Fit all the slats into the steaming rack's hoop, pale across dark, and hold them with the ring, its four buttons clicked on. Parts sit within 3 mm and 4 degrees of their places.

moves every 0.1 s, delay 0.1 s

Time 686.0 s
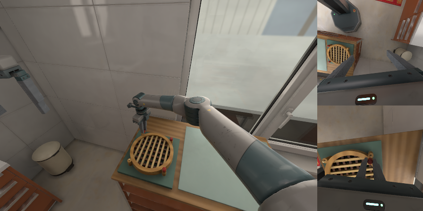C536 R474658387500600500550500586021e541571337 L389561321500600500400500492128e345524255

R500499499
hold
R500499499
R499500500
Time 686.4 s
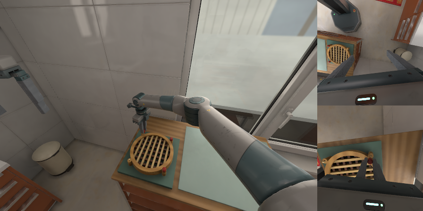C536 R474659387500600500550500586021e541571337 L389561321500600500400500492128e345524255

R497502501
R496503502
R495503502
R495503502
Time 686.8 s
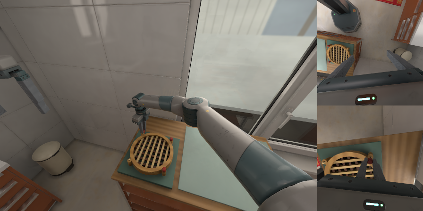C536 R473659388500600500550500586021e538572336 L389561321500600500400500492128e345524255

R496503501
R498504500
R500505500
R501506499
